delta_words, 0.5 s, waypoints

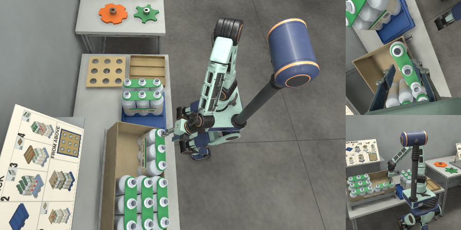R 72 1021 333, -44 90 3, 89 44 -13, 55. Base. Camera 1941, 8 91 41, 100 -9 0

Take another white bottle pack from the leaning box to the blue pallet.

R left 4 down 10 near 46 tipaway 2 ccw 11 tipleft 3 B500500500
